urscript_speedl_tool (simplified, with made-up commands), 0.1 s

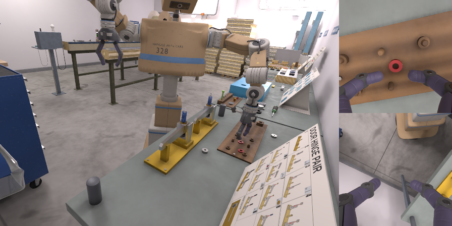R -267 164 866, 0 100 0, 99 0 -14, 50, tips 0 -33 146, 0 33 147. L 392 454 749, 0 100 1, 70 0 71, 37, tips 0 27 130, 0 -26 131. Base. Camera 1311, 3 42 91, 100 -8 0

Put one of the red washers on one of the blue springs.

right: speedl(in_tool([0.000, 0.000, 0.000, 0.00, 0.00, 0.00]), a=5)
right: rq_move(154)
right: set_thumb([0.000, 0.000, 0.000])
right: set_index([0.000, 0.000, 0.000])
left: speedl(in_tool([0.000, -0.001, 0.065, 0.00, 0.00, 0.00]), a=5)
left: rq_move(181)
left: set_thumb([0.000, 0.000, 0.000])
left: set_index([0.000, 0.000, 0.000])
set_base([0.000, 0.000, 0.00])
